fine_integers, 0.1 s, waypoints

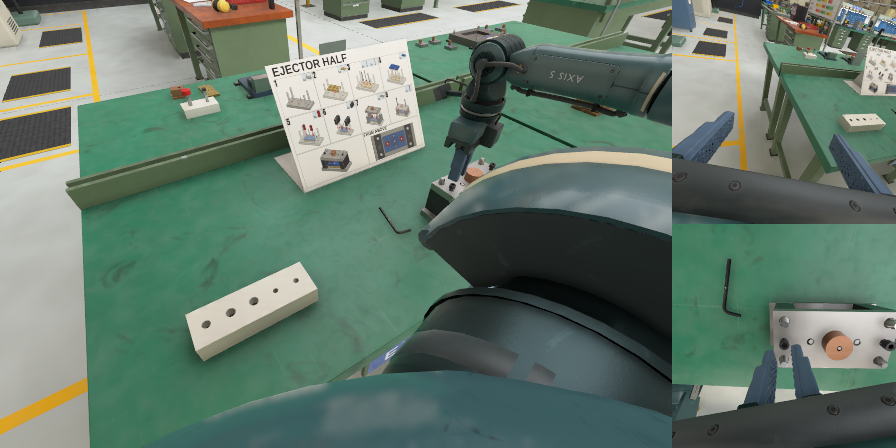R 265 -594 138, 0 0 -100, 4 -100 0, 18. L 278 390 265, 79 -53 -32, -56 -83 0, 110. Base. Head -46 45. Camera 86 -58 499, 49 -50 -71, -72 -70 0
26510,-59423,13818,31408,655,59,1807,27769,39040,26454,22031,-6754,15865,11000,0,0,0,-7970,7873

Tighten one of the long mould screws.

26439,-59493,13019,31342,2161,59,1807,27757,39042,26463,22033,-6756,15869,11000,30,27,5,-7937,7871
